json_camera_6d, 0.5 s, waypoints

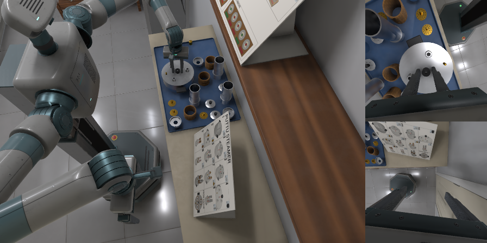R -137 220 721, 3 46 89, 1 89 -46, 128. L -29 -292 1390, 4 47 88, -100 -4 6, 38. Base. Camera 1209, -4 -47 -88
{"right": {"position": [-0.137, 0.220, 0.721], "rotation": [0.999, -0.025, -0.024, 0.011, 0.885, -0.465], "gripper": 0.128}, "left": {"position": [-0.029, -0.292, 1.390], "rotation": [-0.063, 0.883, -0.466, -0.997, -0.039, 0.061], "gripper": 0.038}, "base": [0.000, 0.000, 0.000]}

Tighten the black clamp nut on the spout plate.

{"right": {"position": [-0.137, 0.220, 0.721], "rotation": [0.999, -0.025, -0.024, 0.011, 0.886, -0.464], "gripper": 0.128}, "left": {"position": [-0.030, -0.292, 1.390], "rotation": [-0.071, 0.883, -0.465, -0.997, -0.047, 0.064], "gripper": 0.014}, "base": [0.000, 0.000, 0.000]}
